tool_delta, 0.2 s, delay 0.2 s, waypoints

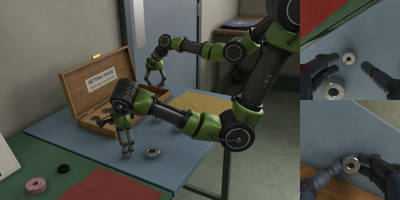R -4 603 1448, 0 100 0, 100 0 3, 25, tips 0 -21 146, 12 21 147, -12 21 146. L -120 578 859, 0 100 0, -37 0 93, 36, tips 0 27 146, 12 -26 147, -12 -26 147. Base. Camera 625, -2 43 90, 100 6 0

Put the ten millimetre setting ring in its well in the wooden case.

R500500500501501500483t500510496i500493498m500493498 L500500500500500500501t500500500i500500499m500500499 B500500500
